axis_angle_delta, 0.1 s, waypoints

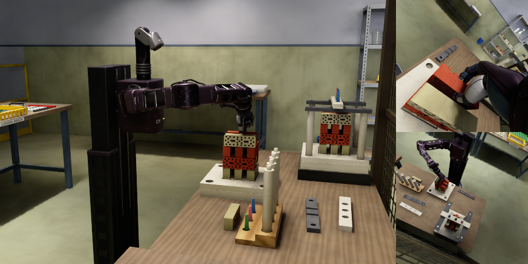R 477 1 236, 0 0 -100, 0 100 0, 25, tips 13 21 104, 21 58 105, 5 59 105, -8 36 47, -18 35 43. Base. Camera 750 -1594 586, -27 94 -21, 96 28 0

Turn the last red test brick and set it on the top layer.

position: 0.0 0.0 0.1; gripper: 3.2; thumb: 0.0 -0.4 0.0; index: 0.0 0.4 0.0; middle: 0.0 0.4 0.0; ring: 0.0 -0.1 0.0; little: 0.0 0.0 0.0
base: 0.0 -0.1 0.0
